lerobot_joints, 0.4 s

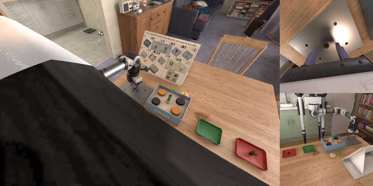R joints -97 92 94 99 -92 -86 16, 595 383 44, 0 0 -100, -31 -95 0, 59. Torso joints 551. Base. Camera 230 47 587, 49 39 -78, 62 -78 0
{"j1.pos": -96.5, "j2.pos": 92.2, "j3.pos": 93.8, "j4.pos": 98.7, "j5.pos": -91.7, "j6.pos": -85.6, "j7.pos": 15.8, "grip.pos": 54, "t1.pos": 551.0, "forward.pos": 0.0, "left.pos": 0.0, "turn_left.pos": 0.0}

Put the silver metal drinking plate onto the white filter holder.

{"j1.pos": -96.5, "j2.pos": 91.6, "j3.pos": 94.3, "j4.pos": 98.8, "j5.pos": -90.9, "j6.pos": -85.1, "j7.pos": 15.6, "grip.pos": 54, "t1.pos": 551.1, "forward.pos": 0.0, "left.pos": 0.0, "turn_left.pos": 0.0}
